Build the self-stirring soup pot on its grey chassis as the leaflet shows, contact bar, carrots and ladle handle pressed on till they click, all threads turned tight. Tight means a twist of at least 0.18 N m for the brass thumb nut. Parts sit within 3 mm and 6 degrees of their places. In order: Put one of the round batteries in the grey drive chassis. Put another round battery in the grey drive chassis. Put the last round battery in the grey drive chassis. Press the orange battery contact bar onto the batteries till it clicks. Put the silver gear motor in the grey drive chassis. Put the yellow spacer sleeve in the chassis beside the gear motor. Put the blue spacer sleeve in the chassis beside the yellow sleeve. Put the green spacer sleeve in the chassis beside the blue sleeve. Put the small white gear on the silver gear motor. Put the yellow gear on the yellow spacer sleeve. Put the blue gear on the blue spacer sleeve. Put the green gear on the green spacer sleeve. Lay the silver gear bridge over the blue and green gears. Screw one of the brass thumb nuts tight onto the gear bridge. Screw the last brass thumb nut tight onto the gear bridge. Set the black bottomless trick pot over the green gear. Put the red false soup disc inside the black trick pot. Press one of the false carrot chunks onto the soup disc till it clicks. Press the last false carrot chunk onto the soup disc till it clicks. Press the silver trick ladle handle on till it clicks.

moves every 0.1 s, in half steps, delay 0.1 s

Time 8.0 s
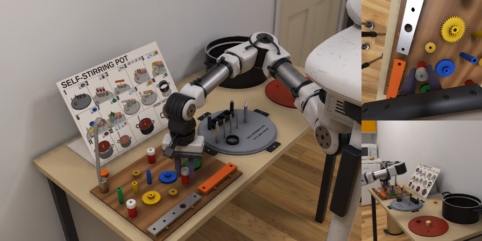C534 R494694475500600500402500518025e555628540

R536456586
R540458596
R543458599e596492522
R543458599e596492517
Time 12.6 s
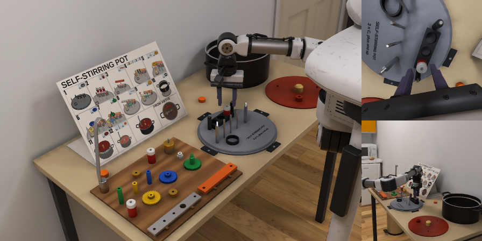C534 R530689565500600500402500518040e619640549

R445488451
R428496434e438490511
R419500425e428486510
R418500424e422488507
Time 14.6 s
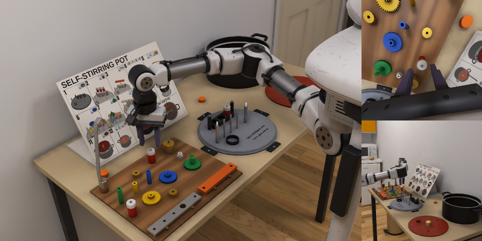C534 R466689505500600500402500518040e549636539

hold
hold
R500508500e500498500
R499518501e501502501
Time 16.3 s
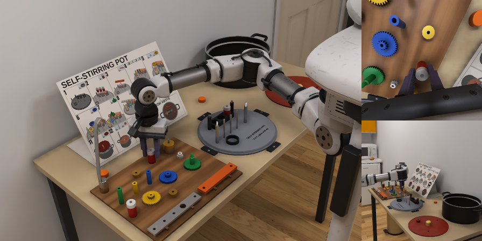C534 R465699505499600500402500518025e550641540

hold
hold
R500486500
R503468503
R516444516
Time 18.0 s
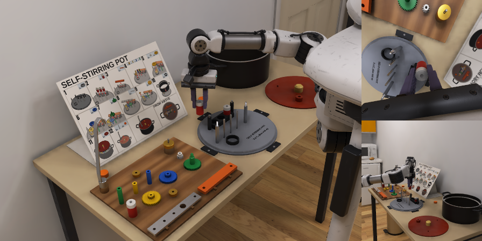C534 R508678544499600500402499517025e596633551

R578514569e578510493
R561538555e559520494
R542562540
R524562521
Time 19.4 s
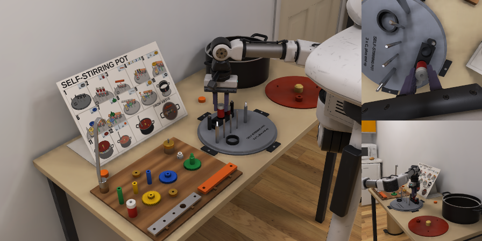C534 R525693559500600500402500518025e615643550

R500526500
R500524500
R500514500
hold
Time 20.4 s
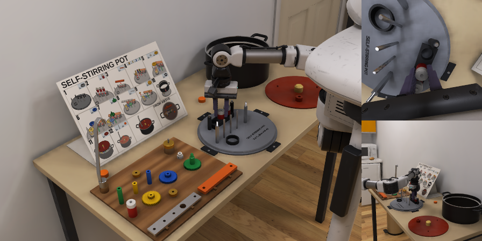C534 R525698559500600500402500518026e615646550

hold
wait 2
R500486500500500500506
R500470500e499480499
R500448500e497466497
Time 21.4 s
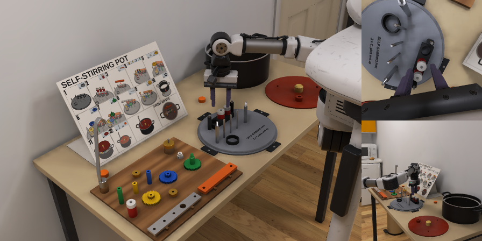C534 R524687557500600500402500518040e614639550

R448496417
R442500405e439490507
R440500404e434486504
R440500404e428486502
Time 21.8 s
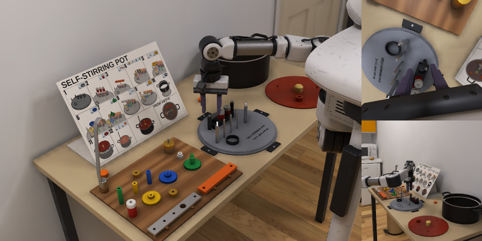C534 R514685541500600501402500518040e604637551

R440500404e422488499
R440500404e418488494
R440500404e414490490
R440500404e411488485
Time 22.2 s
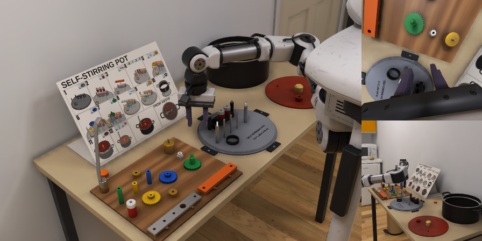C534 R502685522500600501402500518040e588634551

R440500404e409490480
R440500404e407494475
R440500404e405494468
R440500404e408492462
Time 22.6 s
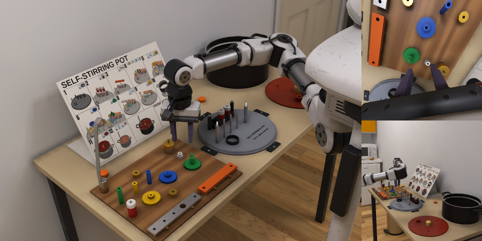C534 R490685502500600501402500518040e569632547

R442500403e408494456
R440500404e409492449
R440500404e412494444
R440500404e416496439
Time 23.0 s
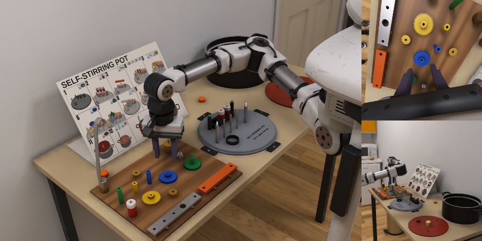C534 R478685482500600500402500518040e549630537

R440500404e415502432
R440500404e421504429
R443502407e428502425
R450508419e440504432
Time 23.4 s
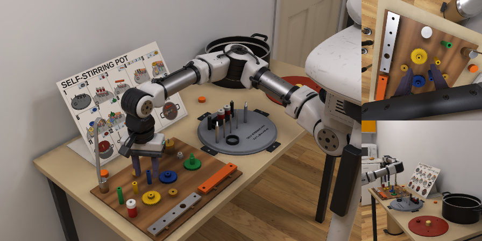C534 R466685462500600500402500518040e532630524

R460512435e453506442
R476520459
R487524479
R494518494
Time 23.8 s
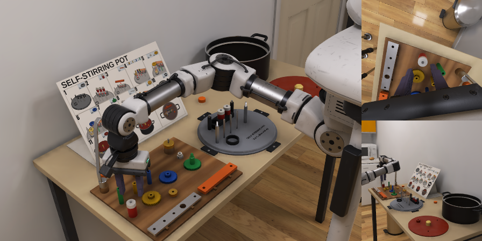C534 R457687448500600501402500518040e522631512

R497508500500500500500
hold
hold
R500508500
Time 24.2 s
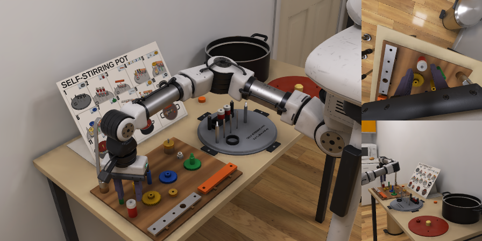C534 R457690447500600500402500518040e521633511

R500518500
R500532500
R500540500
R500536500
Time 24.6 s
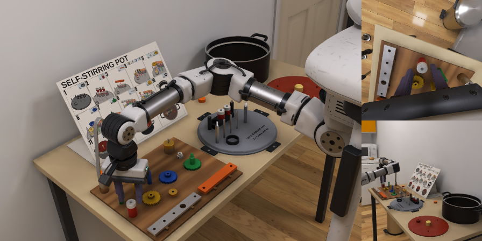C534 R457693447500600500402500518040e521635511

R500526500
R500514500
hold
hold
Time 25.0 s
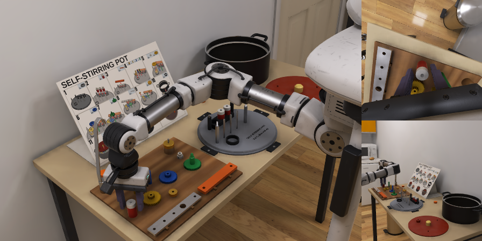C534 R457699447500600500402500518040e520638512

R500498500499500499476
hold
R500500500
hold
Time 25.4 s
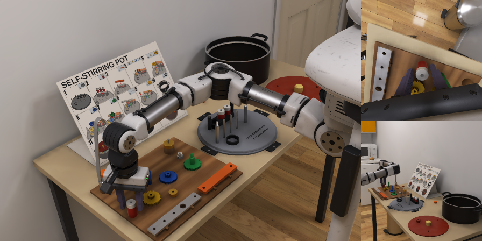C534 R457699447501600500402501518031e520638512

hold
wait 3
R500486500e503486500
R501468504
R511444520
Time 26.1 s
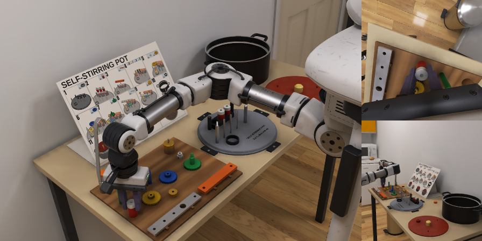C534 R457698447501600500402501518025e520637512

R524428541
R534420559e548456545
R544422572500500500500
R552436583
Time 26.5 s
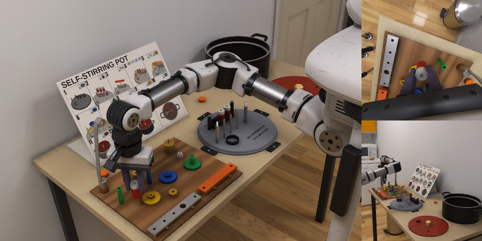C534 R461685454500600500402500518025e526630517

R555454592
R560476599e581492566
R560490602e588496565
R561496603e592502561
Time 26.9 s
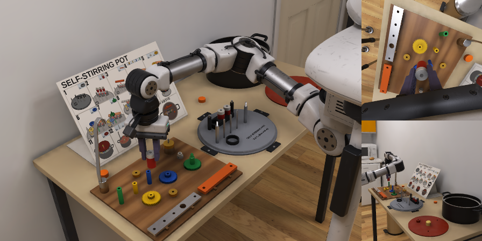C534 R472675473500600500402500518025e541626531

R561498603e592508555
R562500602500500500500e595510549
R562500602e596508542
R561500603
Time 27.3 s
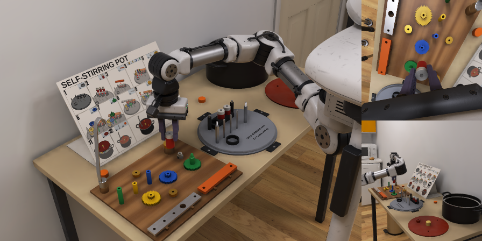C534 R484674494500600500402500518025e561627542

R561500603
R561500603
R562500602e588512517
R561500600e585510511
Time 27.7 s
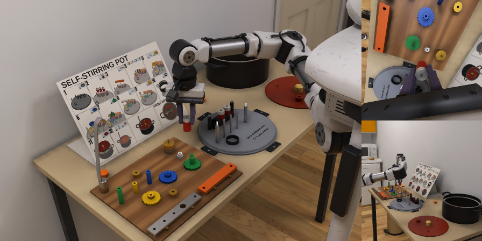C534 R497674515500600499402500518025e580631549

R562500602e581512507
R561500603e576512503
R561502600
R552514589
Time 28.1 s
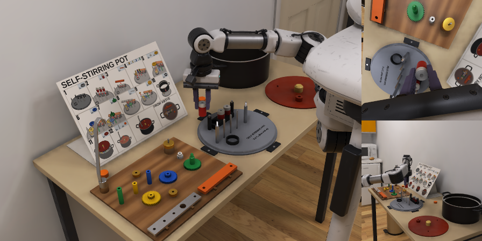C534 R509674536500600499402500517025e598633551

R544530572
R527558544
R513576521e520536503
R503570506
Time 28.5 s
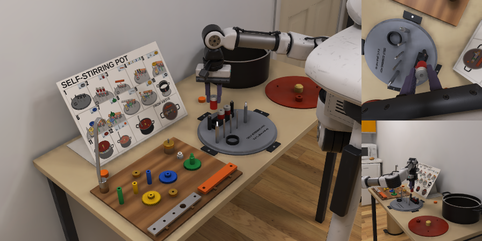C534 R518681551500600499402500518025e608639551

R500546500
R499522499501500501500
hold
hold
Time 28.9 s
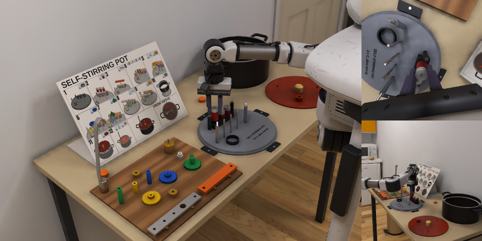C534 R519691552500600500402500518025e609644551

hold
R500506500499500499500
R499512499497500497500
R499520499
R500524500
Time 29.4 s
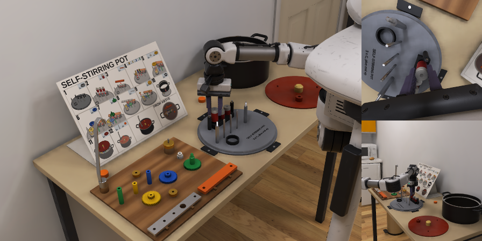C534 R519693552501600499402501518025e608645552

R500526500
R500524500
hold
R500504500
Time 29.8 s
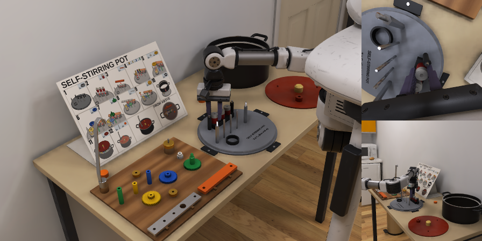C534 R518698552501600499402501518025e608648552

hold
hold
R500502500500500500510
R500502500500500500509
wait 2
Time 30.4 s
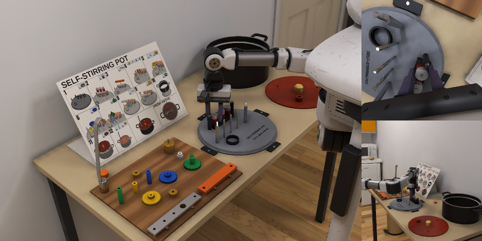C534 R518698552501600499402501518035e608648552

hold
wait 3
R500486500500500500510
R500472500e499478499
R500458500500494500500
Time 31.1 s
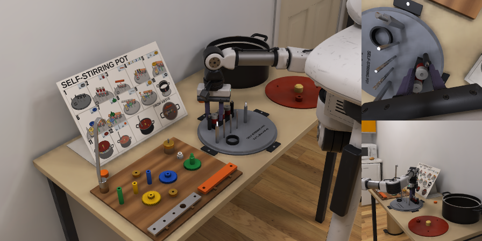C534 R518696552501600499402501518034e608648552

R500454500500486500500
R500452500500476500500
R500454500500468500500
R500460494500462500500
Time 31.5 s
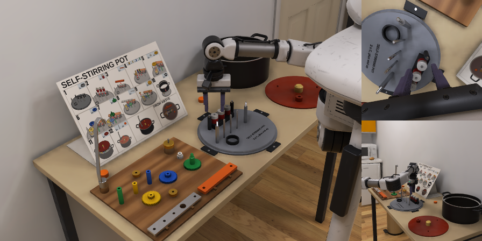C534 R518687552501600499400501505044e608643551

R501466487500460500500e500464494
R500476477500460500500e503452492
R500484469500462500500
R499492459500462500500
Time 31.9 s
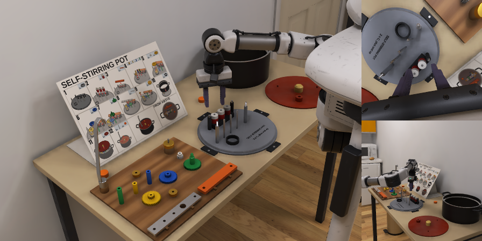C534 R519681549501600500403501477044e608636550

R498498453500462500500
R498500451500460500500
R498500453500460500500
R498500453500460500500e493500501
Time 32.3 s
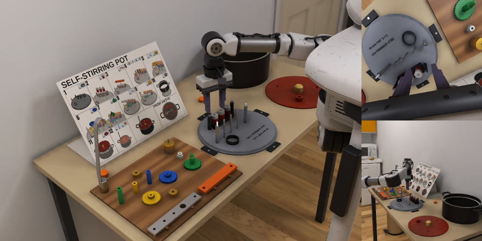C534 R518680539501600500413501451044e607636551

R498500451499462501500
R498500451499462501500
R498500451500460500500
R497500452500460500500
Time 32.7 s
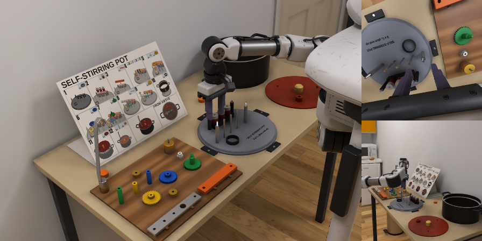C534 R518680529500600500430501429044e605637551

R497500452500460500500
R500500452500462500500
R500500452500462500500e480496500
R498500451500460500500e487470496
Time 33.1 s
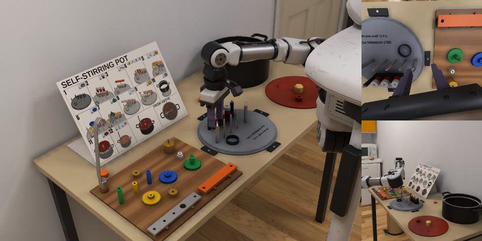C534 R518680519500600501452501412044e601639552

R497500452499460501500e484466493
R500500452499462499500e484482499
R498500453499462499500e476498501
R497500452500460500500
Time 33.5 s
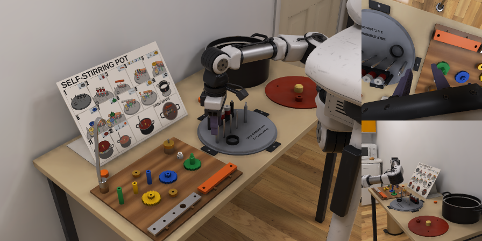C534 R518680509500600501479501402044e598634551

R498500451499460501500
R500502452499460501500
R500504455500462500500
R499510456500462500500
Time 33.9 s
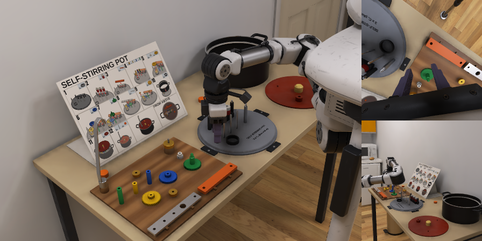C534 R518680500500600500507500400044e592636551

R497516458500462500500
R499522459500460500500
R500526463500460500500e470514499
R500530466500460500500e475516500
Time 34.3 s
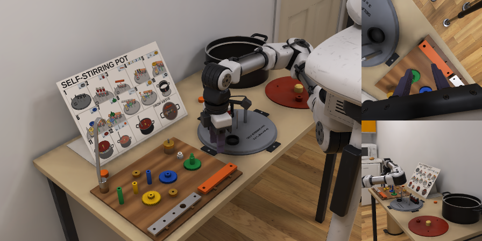C534 R517684491500600501535501406044e585638551

R499534465499462499500e472518500
R499534465499462499500
R499534465499462501500
R500530469499464501500
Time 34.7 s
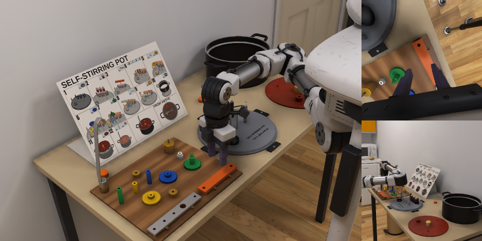C534 R517691484500600500559500419044e579642551

R500526475500470500500
R500524483500482500500
R500522492500490500500
R500514497
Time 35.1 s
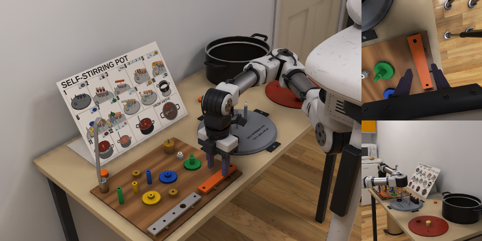C534 R517696479500600500573500432044e574646550

hold
hold
hold
R501512501
R500524503
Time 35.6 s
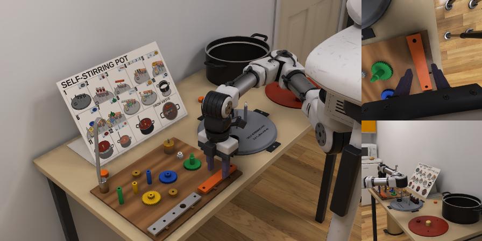C534 R517698479500600500574500432044e573647550

R499530501
R500528500
R500518500
hold
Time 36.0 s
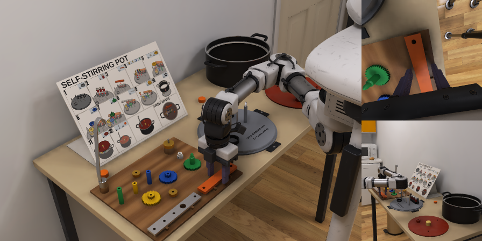C534 R517703479500600500574500432044e574650550

hold
R500500500500500500476
hold
hold
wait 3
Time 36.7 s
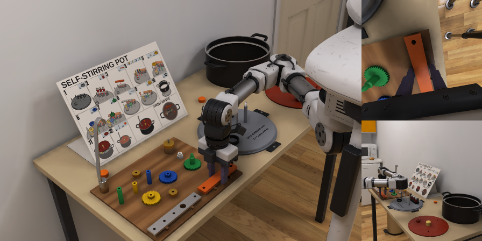C534 R517704479500600500574500432036e574651550

hold
hold
R500488500
R501472504
R503450520e520470503
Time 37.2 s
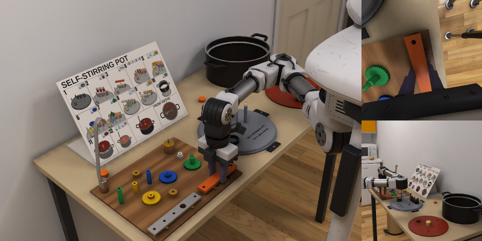C534 R517702479500600500574500432029e574650550

R504434538
R506426559
R507426575e568470508
R509438590e582452503
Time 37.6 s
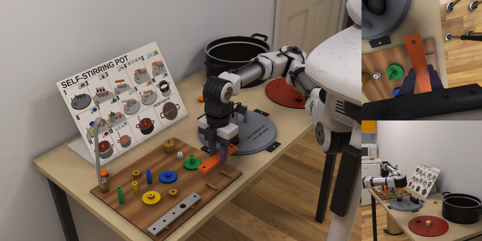C534 R518689488500600500574500432029e580645551

R510452598e582460500
R512472605e578482498
R510488609e576478494
R510498612e569482493
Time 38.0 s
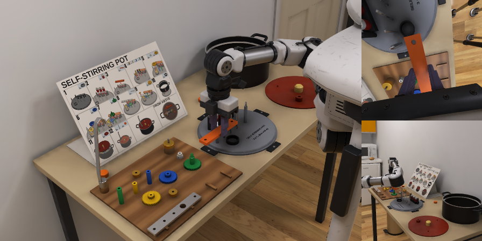C534 R520680509500600499574499432029e597638552

R512500610e557498494
R512500610501500501500e544512496
R513502612
R513504612
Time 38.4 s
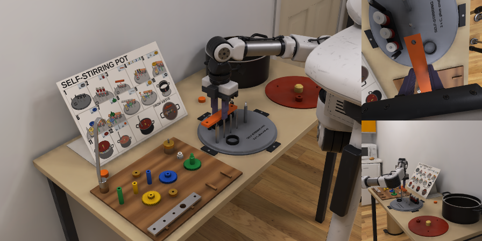C534 R522680529500600499574499432029e609637550

R512510607
R509520599e511516500
R509528585e506512500
R506530557
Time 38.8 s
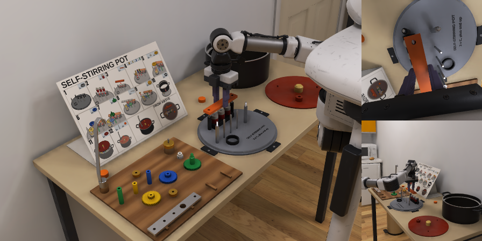C534 R524682551500600499574499432029e613641550

R501526530
R499516510
hold
R500500500
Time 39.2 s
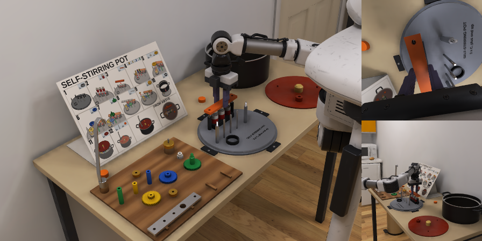C534 R525687559500600500574500432029e614644550

hold
R500500500
R499506499
R499510499
R500514500
